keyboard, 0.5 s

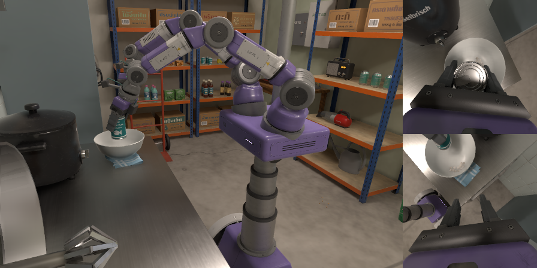R -328 311 1199, -9 87 -49, -98 0 18, 46. L -315 343 970, -45 89 12, 27 0 96, 57. Camera 480, 1 36 93, 100 -2 0

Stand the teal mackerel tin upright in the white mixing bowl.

L> a1 f19 w3 k4 l1 x10
